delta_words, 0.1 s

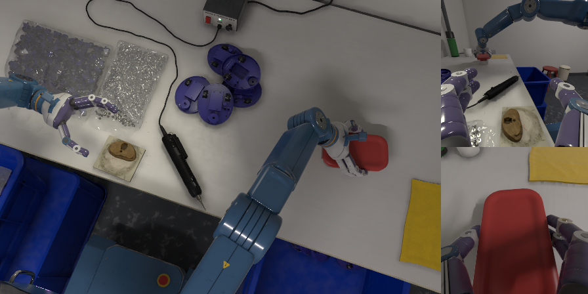R 368 1003 310, 72 69 -5, -10 3 -99, 95, tips 0 -58 145, 12 55 146, -12 52 147. L -306 918 342, 89 -1 -45, -45 2 -89, 112, tips 0 66 145, 12 -64 146, -12 -64 147. Camera 1062, 0 95 31, 100 0 0

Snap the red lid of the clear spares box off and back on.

R down 2 near 1 tipaway 0 open 17t500491500i500510500m500510500 L right 0 tipaway 0 open 1t500500500i500500500m500500500
